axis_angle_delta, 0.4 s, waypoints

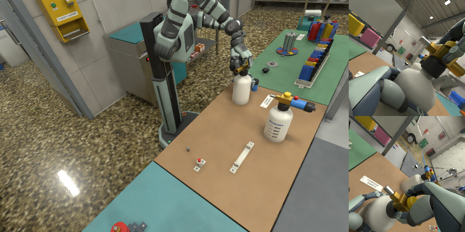R 480 -141 226, 0 0 -100, 80 -61 0, 29, tips 11 18 104, 20 60 105, 5 61 106, -8 34 48. L 482 -138 127, -12 -99 1, -99 12 1, 81, tips 12 13 102, 17 -87 104, 3 -87 106, -10 -87 102. Base. Camera 560 -1065 760, -38 62 -68, 91 39 -15

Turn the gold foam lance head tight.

right position: -0.1 0.0 1.0; rotation: -0.09 0.03 1.00 2.5; gripper: 4.0; thumb: 0.1 -0.5 0.0; index: 0.0 0.6 0.0; middle: 0.0 0.5 0.0; ring: 0.0 0.0 0.6
left position: 0.0 0.0 0.0; rotation: 0.75 0.63 0.19 0.2; gripper: 7.3; thumb: 0.0 -3.1 0.5; index: 0.0 1.6 0.3; middle: 0.1 1.7 0.0; ring: 0.0 0.5 0.1
base: 0.0 0.0 0.0
